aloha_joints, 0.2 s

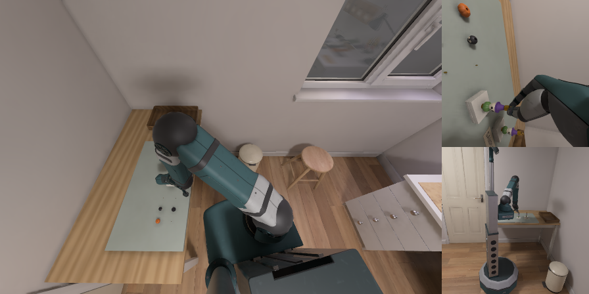R joints -51 47 128 -49 -50, 393 386 123, 62 4 -78, 2 100 6, 0, tips 14 42 124, 16 55 125, 7 44 69. Torso joints 752. Base. Camera 10 158 892, 55 -11 -83, -20 -98 0
[-0.890, 0.822, 2.237, -0.861, -0.876, 0.00, 0.014, 0.042, 0.124, 0.016, 0.055, 0.125, 0.007, 0.044, 0.069, 0.752, 0.000, 0.000, 0.000]

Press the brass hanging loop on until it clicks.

[-0.889, 0.843, 2.227, -0.868, -0.876, 0.00, 0.017, 0.052, 0.120, 0.018, 0.045, 0.121, 0.007, 0.044, 0.066, 0.751, 0.000, 0.000, 0.000]
